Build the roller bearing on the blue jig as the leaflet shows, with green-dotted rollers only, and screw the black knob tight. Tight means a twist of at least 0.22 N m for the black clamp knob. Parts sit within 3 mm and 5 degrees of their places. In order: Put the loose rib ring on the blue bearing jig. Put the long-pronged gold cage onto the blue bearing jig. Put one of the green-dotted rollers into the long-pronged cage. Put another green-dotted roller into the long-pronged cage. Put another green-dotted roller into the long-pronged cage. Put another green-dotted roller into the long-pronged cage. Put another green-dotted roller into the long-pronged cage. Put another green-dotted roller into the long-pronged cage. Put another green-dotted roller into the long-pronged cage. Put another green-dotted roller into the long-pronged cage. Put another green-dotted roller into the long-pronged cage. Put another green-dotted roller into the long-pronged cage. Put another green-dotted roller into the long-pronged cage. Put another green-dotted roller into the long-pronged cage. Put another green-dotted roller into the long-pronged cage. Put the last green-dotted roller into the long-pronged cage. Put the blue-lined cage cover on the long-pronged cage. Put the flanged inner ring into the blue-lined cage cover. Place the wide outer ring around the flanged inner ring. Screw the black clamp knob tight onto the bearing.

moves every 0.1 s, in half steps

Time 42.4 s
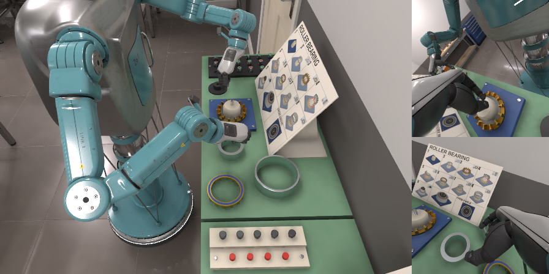C548 R513660397500591542600500500042t515507624i515586625m507544574e430634335 L510662465500600500542500591003t515465624i516439625m506456572e482627541

R468504472 L436510567500494500500i499488500m500500502
R460504466 L430512575500492500500
R454506463 L427512578500492500500
R451506460 L426514579500492503500
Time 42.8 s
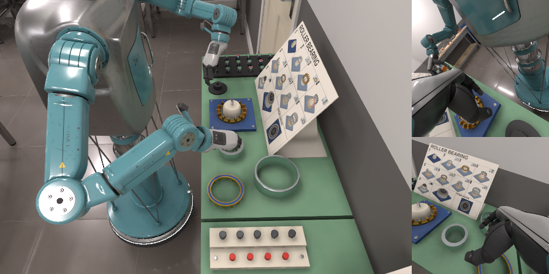C548 R505661390501591542600499500042t515507624i515586625m507544574e419627330 L496665480501600500537500593022t515479624i515427625m506457574e469628559

R450506459 L426514579500492503500
R450506459 L426514579501492501500
R449506457 L426512579500494500500
R449508457 L426512579500494500500
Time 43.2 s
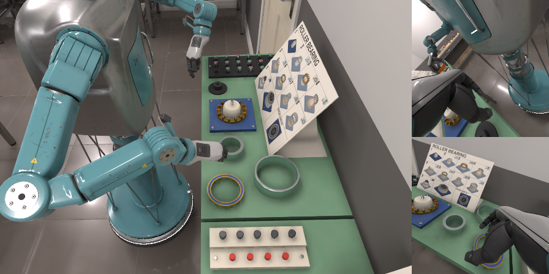C548 R494662382501591542600499500042t515507624i515586625m507544574e404621329 L481667497500600500532500595022t515479624i515427625m506457574e451622576

R449508460 L426518579501492501500t500499500
R450508459 L426524576501492501500
R450506459e433504535 L429540568501494501500
R449506457e435522550 L437560558500494500500
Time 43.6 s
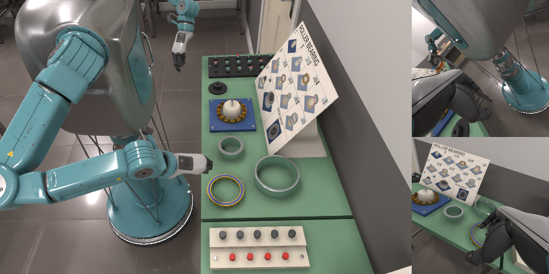C548 R484664373501591542600499500042t515507624i515586625m507544574e389620334 L466673512500600500527500596021t515478624i515427625m506456574e433605588

R450510459e440532559 L449580542
R450514461e445524556 L462594526500498500500
R451520463e455524555 L471602510501498501500
R451526466e461520553 L479606500501496501500
